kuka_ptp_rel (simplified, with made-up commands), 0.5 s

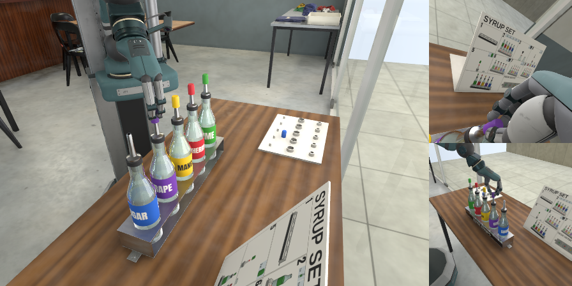R joints 6 19 94 29 0, 659 -52 282, 0 0 -100, 99 -11 0, 6, tips 15 37 124, 24 57 125, 6 60 124. Torso joints 549. Base. Camera 1135 -167 506, -74 40 -54, 47 88 -1

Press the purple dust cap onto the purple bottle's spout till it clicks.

PTP_REL {A1 -0.03, A2 0.95, A3 0.77, A4 -1.64, A5 0.03}
GRIP(0.0)
SET_thumb({thumb_x -0.3, thumb_y -1.5, thumb_z 1.0})
SET_index({index_x -0.2, index_y -0.9, index_z 1.1})
